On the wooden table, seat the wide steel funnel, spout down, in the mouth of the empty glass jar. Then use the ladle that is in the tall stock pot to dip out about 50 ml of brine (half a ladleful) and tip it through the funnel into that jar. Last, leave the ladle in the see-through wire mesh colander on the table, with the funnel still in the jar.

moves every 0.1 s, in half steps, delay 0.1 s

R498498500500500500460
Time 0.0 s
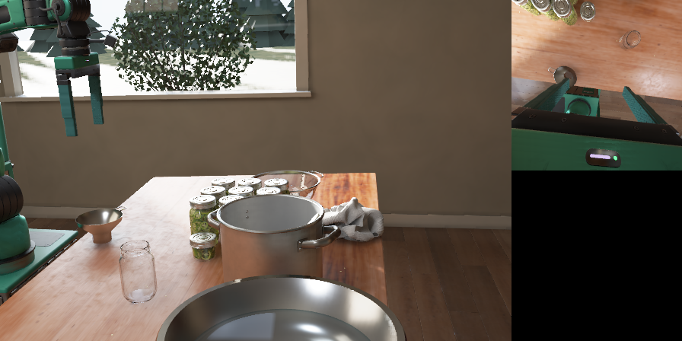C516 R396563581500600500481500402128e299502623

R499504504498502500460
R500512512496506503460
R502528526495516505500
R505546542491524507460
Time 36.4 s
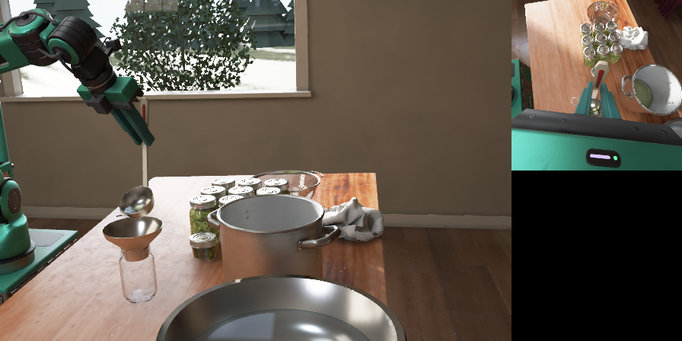C516 R437566554531581550585500447019e316523552

hold
hold
hold
hold
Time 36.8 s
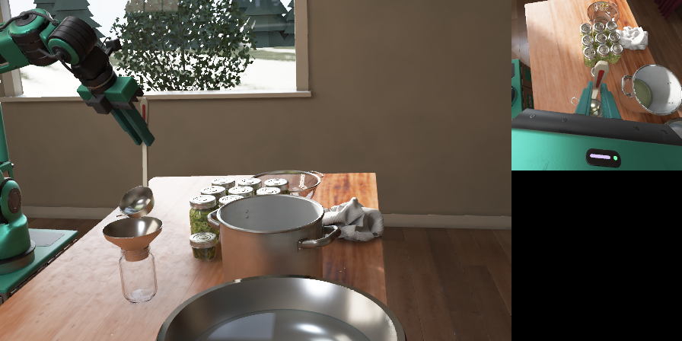C516 R437566554531581550585500447019e316523552

Re522504497
Re522504497
Re522502499
R494498501500500498500
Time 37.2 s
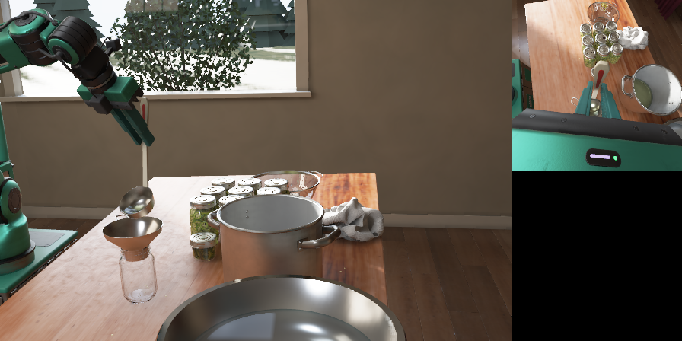C516 R437566554531581549585500447019e316522552

R488496500501500494500
R484494499502500488500
R472496492503500479500e469514481
R464496492504500471500e446518480
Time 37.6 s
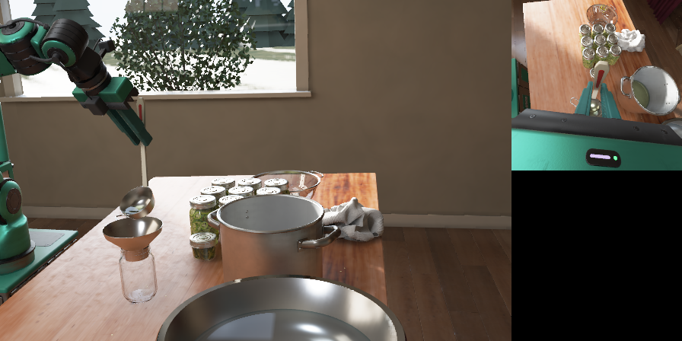C516 R435565554536579550584495447019e311523551

R456498491505500465500e431524476
R456500491507500465500e431528476
R456502491505498465500e435532476
R456504491505498465500e437536476
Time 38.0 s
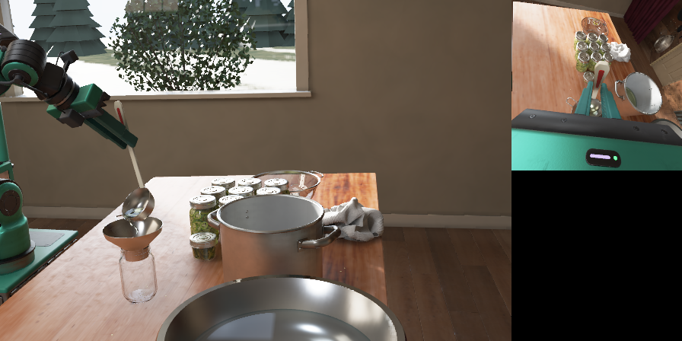C516 R427566552554567551581476446019e292526550

R454508493505500465500
R456510493505500467500
R456512493505498465500
R456516491505498465500
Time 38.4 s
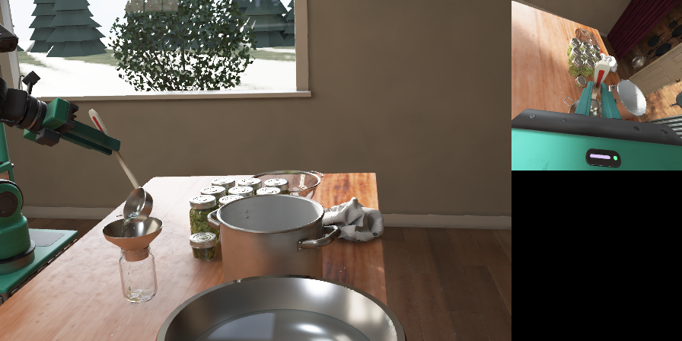C516 R419568550569550553572458445019e273533548

R456518493505500465500
R456520493505500465500
R460522492503498467500
R460524492503498467500
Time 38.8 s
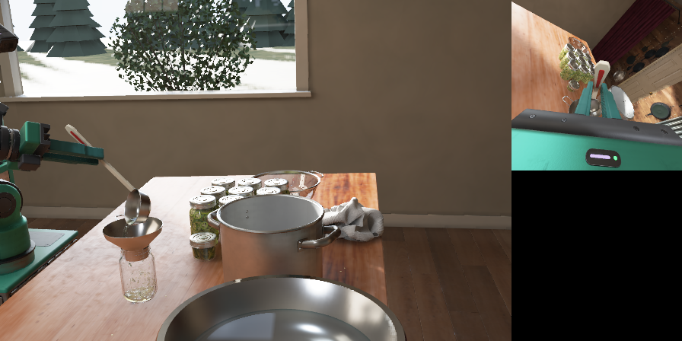C516 R411573549579529554560442444019e259544546

R463526496505500467500
R465526495505500467500
R473520496504500473500
R481514497501498482500
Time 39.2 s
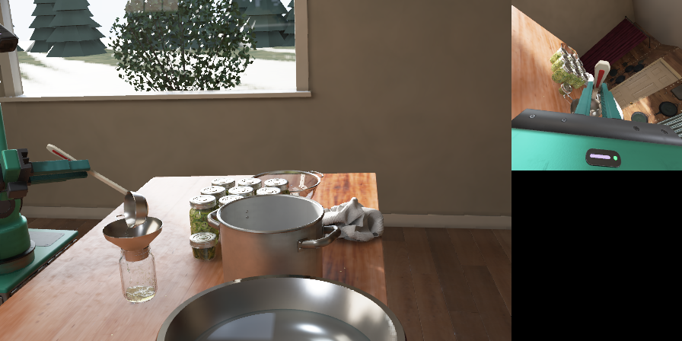C516 R403579547583506555543431442019e247561540

R488506500e518514475
R494502501499500496500e523500482
hold
hold
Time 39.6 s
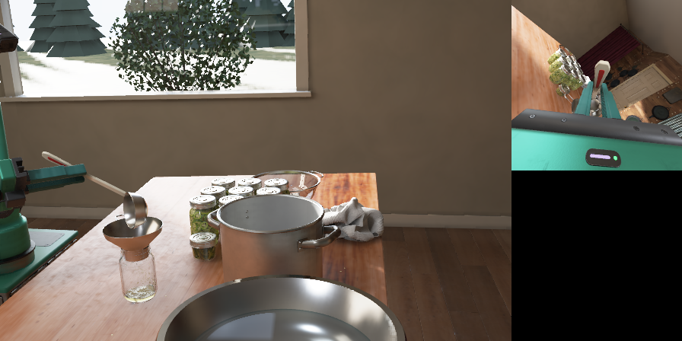C516 R402580547583503555541429443019e247563540

hold
hold
hold
R498496498
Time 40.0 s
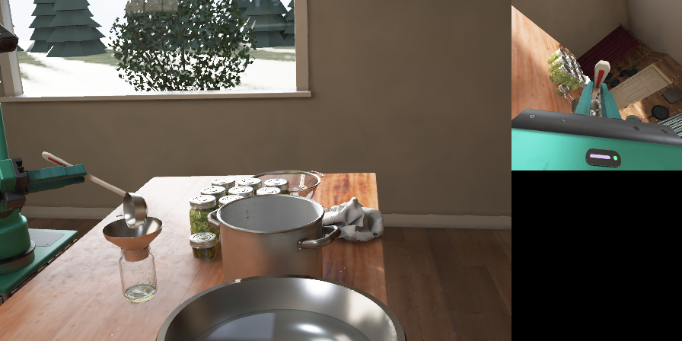C516 R402580547583503555541429443019e247563540

hold
hold
R498496500
hold
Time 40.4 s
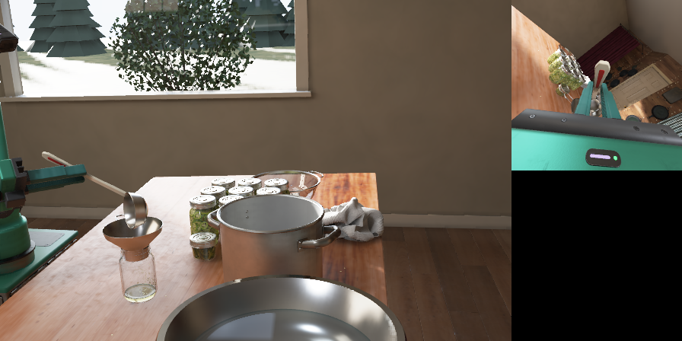C516 R402580547583503555541429443019e247563539

hold
hold
hold
hold
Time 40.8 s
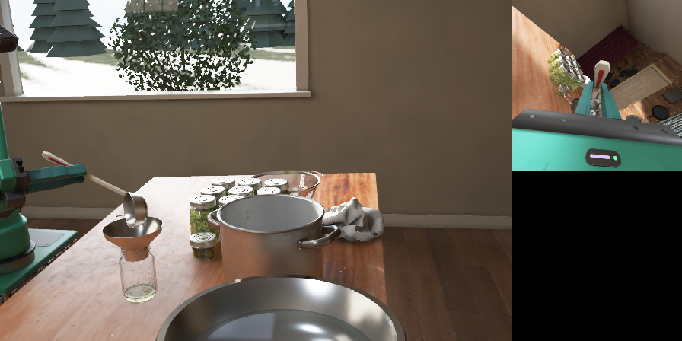C516 R403580547583503555541429443019e247563539

hold
hold
hold
hold
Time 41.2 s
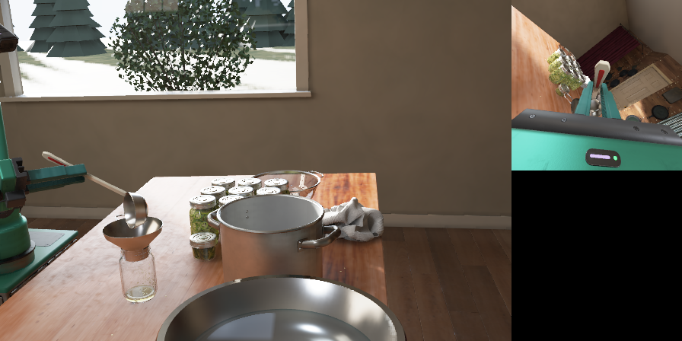C516 R403580547583503555541429443019e247563539

hold
hold
hold
hold
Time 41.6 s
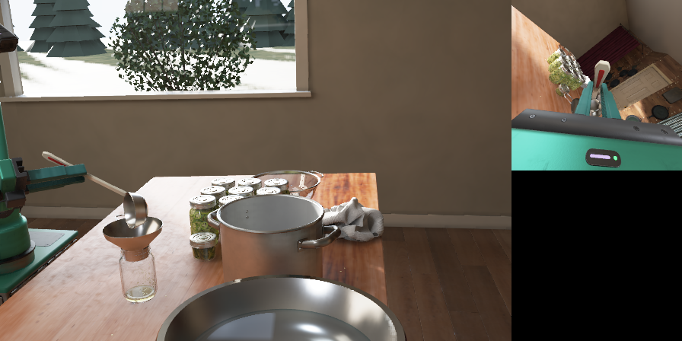C516 R403580547583503555541429443019e247563539

hold
hold
hold
hold
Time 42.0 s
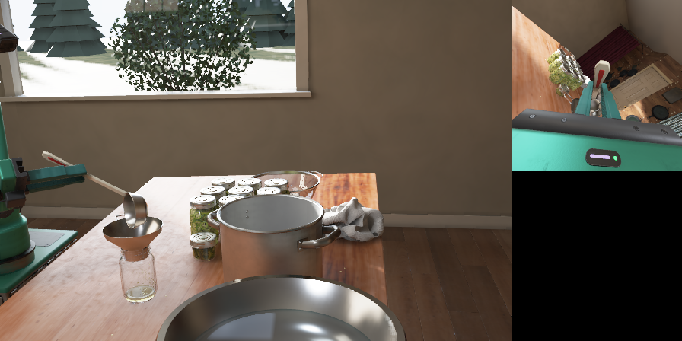C516 R403580547583503555541429443019e247563539

hold
hold
hold
hold
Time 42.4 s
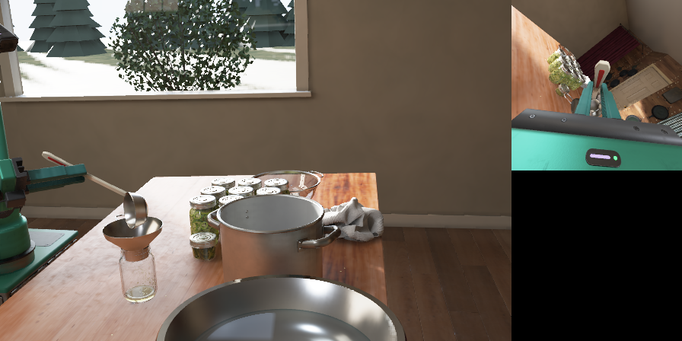C516 R403580547583503555541429443019e247563539

hold
R500490502501500504500
R507482503500500510500
R517468505497500521500
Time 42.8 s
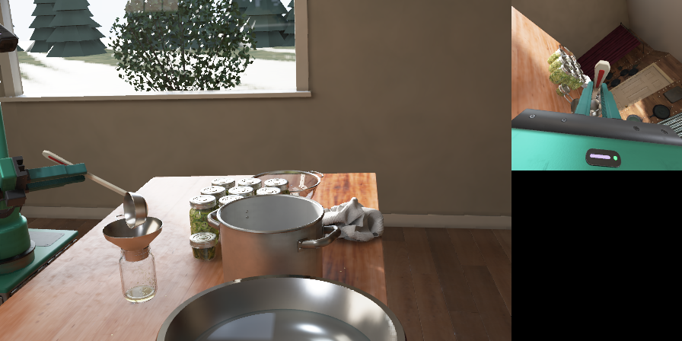C516 R403579547583505555542430442019e247562540

R527460506496500529500
R533454507495500535500
R535454507495502535500
R538456508495502535500
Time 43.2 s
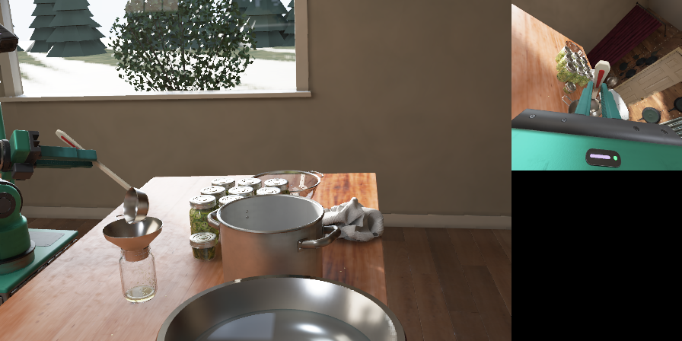C516 R409572548579525555558440444019e255548545

R544458509497502535500
R556458505499508535500
R569460503501516532500
R583462501504524526500
